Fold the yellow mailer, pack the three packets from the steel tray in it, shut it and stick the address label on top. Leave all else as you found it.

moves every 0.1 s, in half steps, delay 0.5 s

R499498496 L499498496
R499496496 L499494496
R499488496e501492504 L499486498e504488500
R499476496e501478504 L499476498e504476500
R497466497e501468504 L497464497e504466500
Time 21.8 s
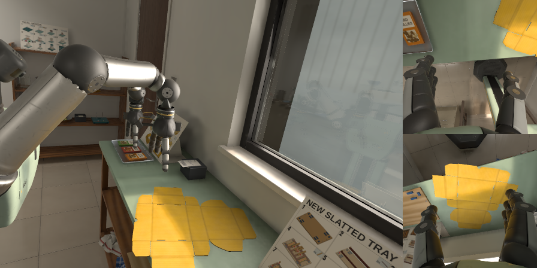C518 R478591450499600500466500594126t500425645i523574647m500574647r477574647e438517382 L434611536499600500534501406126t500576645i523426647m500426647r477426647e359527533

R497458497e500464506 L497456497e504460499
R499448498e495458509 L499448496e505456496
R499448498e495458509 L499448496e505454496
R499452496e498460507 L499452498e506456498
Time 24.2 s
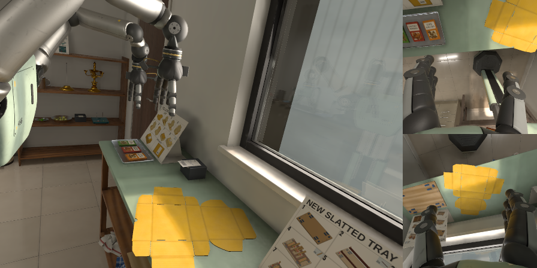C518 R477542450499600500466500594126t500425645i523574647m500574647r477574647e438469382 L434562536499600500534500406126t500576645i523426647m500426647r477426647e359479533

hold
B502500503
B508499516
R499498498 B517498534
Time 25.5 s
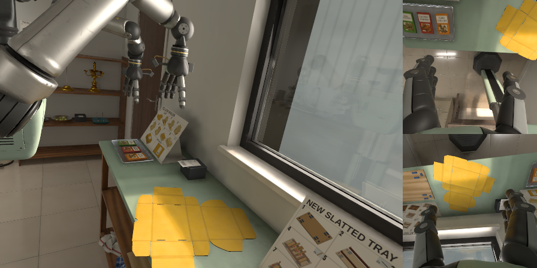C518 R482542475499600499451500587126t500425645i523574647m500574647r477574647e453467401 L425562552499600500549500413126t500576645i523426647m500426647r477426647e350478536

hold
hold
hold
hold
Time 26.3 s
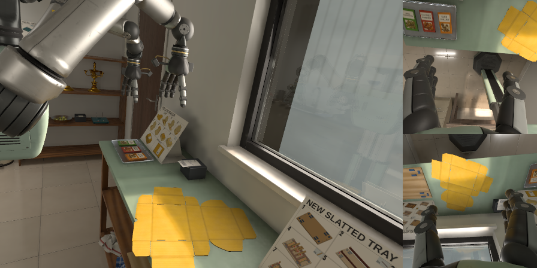C518 R481542475499600499451500587126t500425645i523574647m500574647r477574647e453467401 L424562552499600500550500413126t500576645i523426647m500426647r477426647e350478536

L487498510499490498500
L478496511501488497500e483502500
L473498513501484497500e478502500
L468498517500480496500e473504502
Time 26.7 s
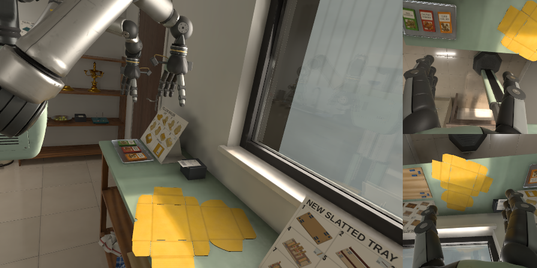C518 R481541474500600500451500587126t500425645i523574647m500574647r477574647e453467401 L423561551499600500550501413126t500576645i523426647m500426647r477426647e350478536

L465502520500478496500e467508504
L462504524499474496500e463512504
L459506522498472494500e461516505
L455510522498470494500e455518505
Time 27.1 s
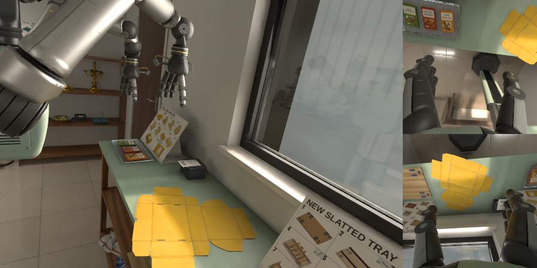C518 R481541474499600499451500587126t500425645i523574647m500574647r477574647e453467401 L420561554501600500556500417126t500576645i523426647m500426647r477426647e346479537

L452516519495466493500e453522506
L452520515493464494500e451528506
L455526511491464493500e451534506
L458532508491464493500e451538506
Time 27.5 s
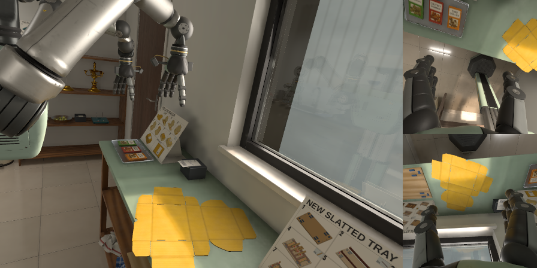C518 R481541474499600500451500587126t500425645i523574647m500574647r477574647e453467401 L412562560504600500570497429126t500576645i523426647m500426647r477426647e336481538

L460540501489464494500e452544508
L467544494484464493500e456550509
L475550486483464494500e461556511
L482554477483464494500e464562512
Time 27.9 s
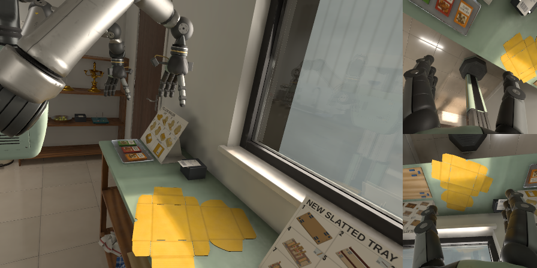C518 R481541474499600500451500587126t500425645i523574647m500574647r477574647e453467401 L403566564510599497585490449126t500576645i523426647m500426647r477426647e324488539

L492556469481466495500e469566514
L504558460479470495500e481572518
L515560451477472496500e488576520
L526556445475474497500e497578520
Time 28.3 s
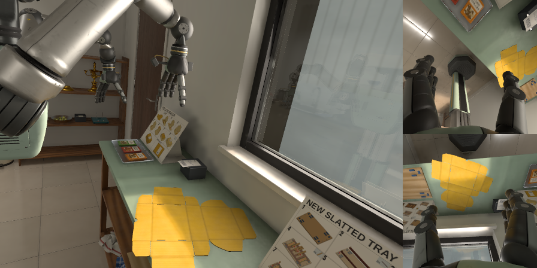C518 R481542474499600500451500587126t500425645i523574647m500574647r477574647e453468401 L395576564517598490595481476126t500576645i523426647m500426647r477426647e314499541

L534552435476478499500e509576522
L542548427477482501500e520574524
L548542421479484502500e529572525
L551536417480488504500
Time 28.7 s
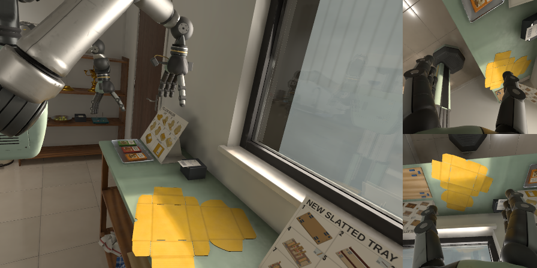C518 R481541474499600500451500587126t500425645i523574647m500574647r477574647e453467401 L395589557524595481597476503126t500576645i523426647m500426647r477426647e308514544

L554530412481490505500
L553524410483492507500e555552526
L552516409486496508500e560538521
L548512408488498509500e569528522
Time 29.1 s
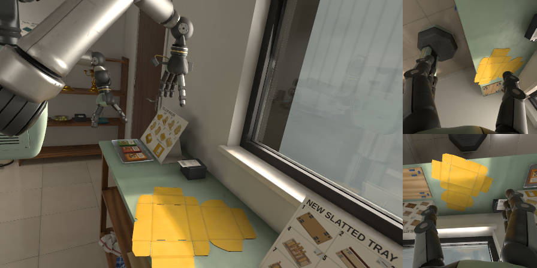C518 R481541474499600500451500587126t500425645i523574647m500574647r477574647e453467401 L403600543529590468595478523126t500576645i523426647m500426647r477426647e311530548

L542510410493498509500e573518521
L535506415495498510500e576512517
L527504421499500513500e581502515
L519504428503500514500e580494512
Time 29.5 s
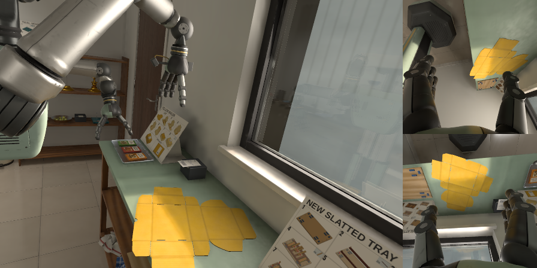C518 R481541474500600500451500587126t500425645i523574647m500574647r477574647e453467401 L415607525528587458594485532126t500576645i523426647m500426647r477426647e323540553

L514502437507500512500e576484509
L507504446509500512500e571472506
L501504454511500513500e569468501
Re498502507 L497504465513498512500e564462498
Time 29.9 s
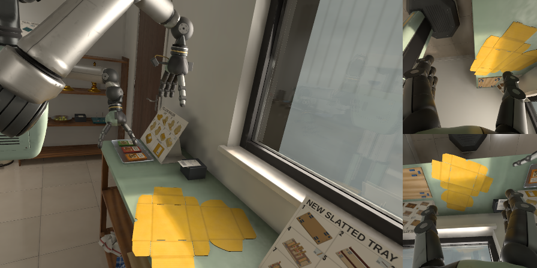C518 R481541474500600499451500587126t500425645i523574647m500574647r477574647e453467401 L424609507521586454594495534126t500576645i523426647m500426647r477426647e339543557

L492504475515496511500e557456497
L492504484517496510500e555452493
L489506489519496510500e551458493
L488502498518494508500e542454488
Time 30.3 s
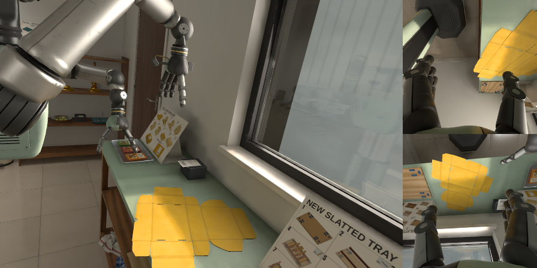C518 R481542474499600499451500587126t500425645i523574647m500574647r477574647e453468401 L426610494513590459594502534126t500576645i523426647m500426647r477426647e354538558

L487502505518494508500e536450488
L487502510517494506500e533452485
L489500511517494504500e530458484
L488500513517494504500e528460483
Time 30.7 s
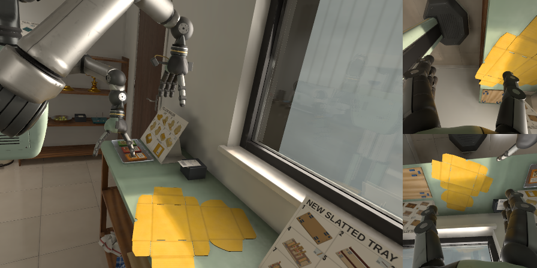C518 R481541474499600500451500587126t500425645i523574647m500574647r477574647e453467401 L425612490506595471593505537126t500576645i523426647m500426647r477426647e366528557

L489498515517494504500e526464483
L491498514514494503500e520470486
L492498512512494502500e515474488
L492498512512496502500e513478490
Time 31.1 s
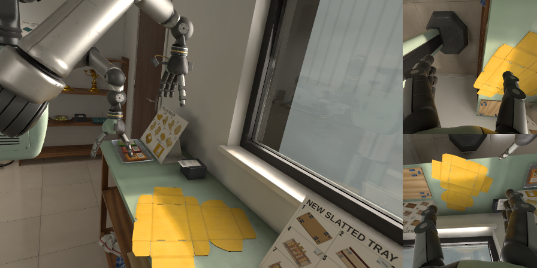C518 R481541474499600499451500587126t500425645i523574647m500574647r477574647e453467401 L422613493503599483591505542126t500576645i523426647m500426647r477426647e373518554

L493496509509496501500e510482492
L496496506e507488491
L498498501503498501500
hold
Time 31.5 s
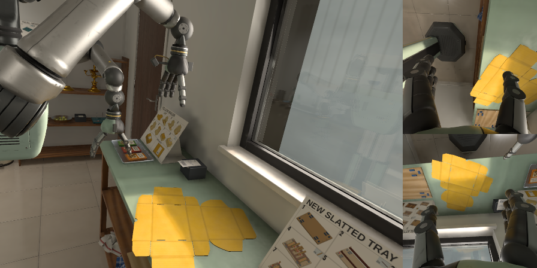C518 R481541474499600499451500587126t500425645i523574647m500574647r477574647e453467401 L420613496501600494588502547126t500576645i523426647m500426647r477426647e376511551

L499498498
hold
hold
hold
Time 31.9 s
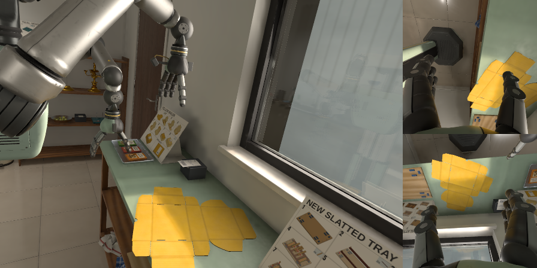C518 R481541474500600500451500587126t500425645i523574647m500574647r477574647e453467401 L419612499500600499587500549126t500576645i523426647m500426647r477426647e378508550

hold
L499498496
L498498494
hold
hold
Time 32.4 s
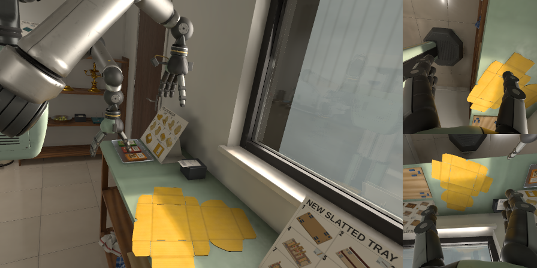C518 R481541474499600500451500587126t500425645i523574647m500574647r477574647e453467401 L419612499500600500587500549126t500576645i523426647m500426647r477426647e378508550

hold
R502510488t500503500i500497500m500497500r500497500 L503502492501500497500t500497500i500503500m500503500r500503500
R505524481500502500500t500506500i500494500m500494500r500494500 L506504489502500495500t500493500i500507500m500507500r500507500
R512544465500506500500t500509500i500491500m500491500r500491500 L507506484504500494500t500491500i500509500m500509500r500509500
R518562454500508500500t500510500i500490500m500490500r500490500 L509508484504500494500t500490500i500510500m500510500r500510500
R522574446500508500500t500510500i500490500m500490500r500490500 L516516476507500491500t500490500i500510500m500510500r500510500
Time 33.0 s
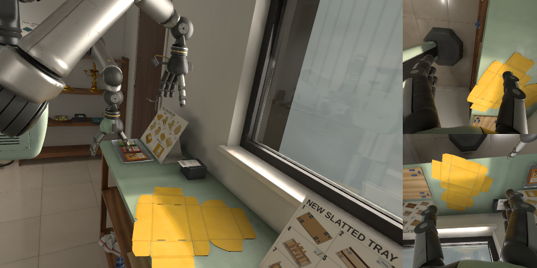C518 R481541474499600500451500587126t500425645i523574647m500574647r477574647e453467401 L419612499500600500587500549126t500576645i523426647m500426647r477426647e378508550

R522582442500508500500t500508499i500490499m500490499r500490499 L522524470509500486500t500492500i500511500m500511500r500511500
R521586440502508499500t500506499i500489499m500489499r500489499e552534452 L523528465509500484500t500494500i500511500m500511500r500511500
R523592437502510499500t500506500i500489500m500489500r500489500e550536452 L523528465510500483500t500494500i500511500m500511500r500511500
R523590437500510500500t500507500i500489500m500489500r500489500e547540456 L523530465510500481500t500493500i500511500m500511500r500511500
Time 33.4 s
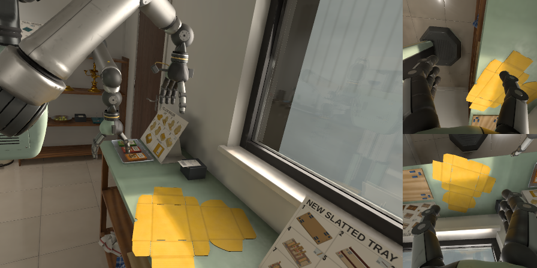C518 R483550468500600499454500589112t500434646i523564647m500564647r477564647e461470395 L421614497504600502587496549113t500566645i523436647m500436647r477436647e382509549

R523590437500510500500t500508499i500494500m500494500r500494500e545544461 L524536463510500481500t500492499i500510500m500510500r500510500
R520590447500510500500t500509500i500495500m500495500r500495500e540546469 L526540462512500480500t500492499i500504500m500504500r500504500
R520590458500508500500t500509500i500496500m500496500r500496500e539550480 L527542464512500480500t500491500i500503500m500503500r500503500
R518596474500508500500t500503500i500499500m500499500r500499500e546570492 L524542467510500481500t500497500i500501500m500501500r500501500
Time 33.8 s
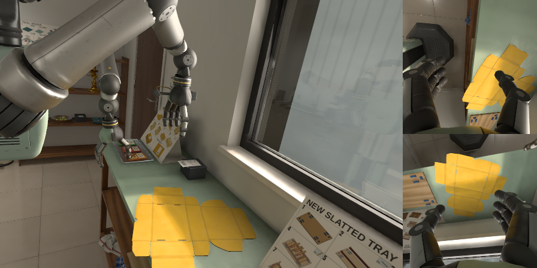C518 R489570456500600500460500592091t500442645i523551646m500551646r477551646e473477384 L426620490515598509586483548091t500558646i523449647m500449647r477449647e395511543

R515602488502510499500t500505500i500495500m500495500r500495500 L522540470509500484500t500495500i500505499m500505499r500505499
R512606502501510497500t500499500i500498500m500498500r500498500 L519540471509500484500t500500499i500501500m500501500r500501500
R511608511499510498500t500502500i500499500m500499500r500499500e532580532 L519540471509500484500t500497500e553542423
R510608515500510500500t500504500e530590533 L516538474507500486500i500500501m500500501r500500501e549528418
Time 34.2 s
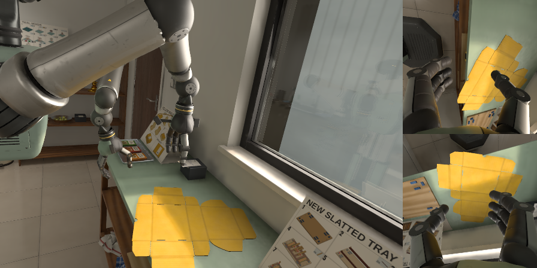C518 R493589445499600500466500594075t500451645i523543646m500543646r477543646e482487377 L433628483529594517583467546075t500550645i523457647m500457647r477457647e413518531

R510612513502510499500t500508500i500496500m500496500r500496500 L516536476507500486500t500488500i500506500m500506500r500506500e545522413
R511612513501508497500t500501500i500501500m500501500r500501500 L515536477508500488500t500499500i500500499m500500499r500500499e534530422
R510608513501508497500t500501500i500501500m500501500r500501500 L513534478506500489500t500499500i500499500m500499500r500499500e526536436
R508592514502508499500 L509524484505500491500i500497500m500497500r500497500e517530455
